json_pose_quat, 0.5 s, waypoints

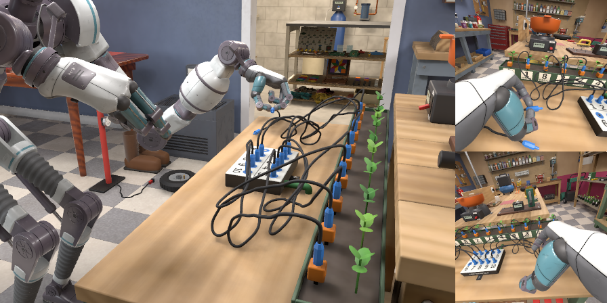R 701 -296 197, 17 62 -76, 97 -25 1, 50, tips 21 9 154, 21 106 155, 9 55 93. L 778 293 76, 26 -56 -79, -94 -34 -6, 0, tips 24 -42 133, 28 -68 136, 9 -56 78. Base. Camera 1085 -856 409, -35 86 -37, 93 37 0
{"right": {"position": [0.701, -0.296, 0.197], "rotation": [0.207, -0.741, -0.576, -0.276], "gripper": 0.050, "thumb": [0.021, 0.009, 0.154], "index": [0.021, 0.106, 0.155], "middle": [0.009, 0.055, 0.093]}, "left": {"position": [0.778, 0.293, 0.076], "rotation": [0.162, 0.770, -0.549, 0.282], "gripper": 0.000, "thumb": [0.024, -0.042, 0.133], "index": [0.028, -0.068, 0.136], "middle": [0.009, -0.056, 0.078]}, "base": [0.000, 0.000, 0.000]}

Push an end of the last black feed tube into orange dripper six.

{"right": {"position": [0.702, -0.296, 0.196], "rotation": [0.207, -0.742, -0.576, -0.275], "thumb": [0.022, 0.009, 0.153], "middle": [0.009, 0.055, 0.092]}, "left": {"position": [0.821, 0.323, 0.114], "rotation": [0.042, 0.702, -0.669, 0.240], "thumb": [0.025, -0.051, 0.129], "index": [0.029, -0.059, 0.131]}, "base": [0.000, 0.000, 0.001]}
